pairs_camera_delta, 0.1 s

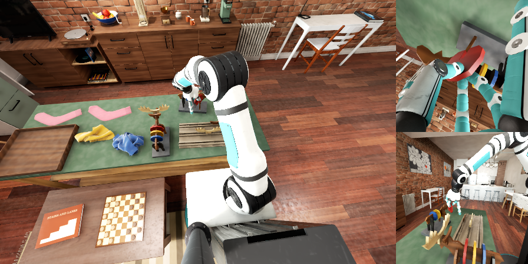R -10 -233 918, 32 12 94, -76 -56 33, 7, tips 0 -9 146, 100 -32 140, 7 11 145, -6 11 146, -89 -29 145. Camera 896, 0 -51 -86

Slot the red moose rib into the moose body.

position x=-2 y=-25 z=-2 rotation rx=-0.1 ry=-4.6 rz=-7.8 grip=-2 thumb thumb_x=+0 thumb_y=+23 thumb_z=-18 index index_x=+0 index_y=+0 index_z=+0 middle middle_x=-10 middle_y=-18 middle_z=-13 ring ring_x=+11 ring_y=-20 ring_z=-15 little little_x=+0 little_y=+0 little_z=+0
